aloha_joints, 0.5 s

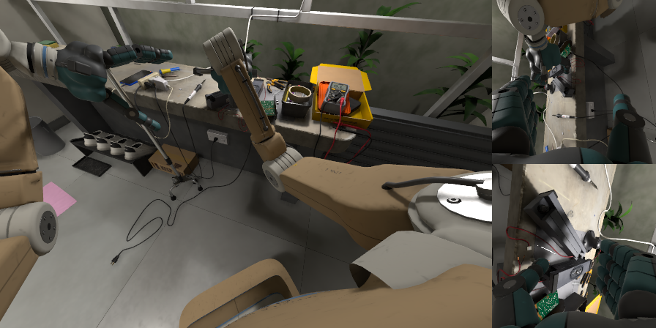R joints 57 11 100 -19 -104 30, 752 -268 87, 67 -37 -65, 57 -30 76, 99, tips 0 -64 180, 43 61 183, 14 61 183, -14 61 183, -43 61 183. L joints 67 23 83 79 -97 -15, 674 14 159, 10 -84 -54, -46 44 -77, 156, tips 0 96 181, 43 -93 184, 14 -93 184, -14 -93 184, -43 -93 184. Torso joints 222. Camera 160 -32 390, 57 -27 -78, -42 -91 0
[1.166, 0.408, 1.449, 1.379, -1.685, -0.270, 1.00, 0.000, 0.096, 0.181, 0.043, -0.093, 0.184, 0.014, -0.093, 0.184, -0.014, -0.093, 0.184, -0.043, -0.093, 0.184, 0.997, 0.191, 1.754, -0.330, -1.812, 0.519, 0.63, 0.000, -0.064, 0.180, 0.043, 0.061, 0.183, 0.014, 0.061, 0.183, -0.014, 0.061, 0.183, -0.043, 0.061, 0.183, 0.222]

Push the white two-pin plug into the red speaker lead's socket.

[1.166, 0.407, 1.448, 1.378, -1.685, -0.270, 1.00, 0.000, 0.096, 0.180, 0.043, -0.094, 0.184, 0.014, -0.094, 0.184, -0.014, -0.094, 0.184, -0.043, -0.094, 0.184, 0.927, 0.377, 1.849, 0.121, -1.716, 0.366, 0.63, 0.000, -0.064, 0.179, 0.043, 0.061, 0.183, 0.014, 0.061, 0.183, -0.014, 0.061, 0.183, -0.043, 0.061, 0.183, 0.222]
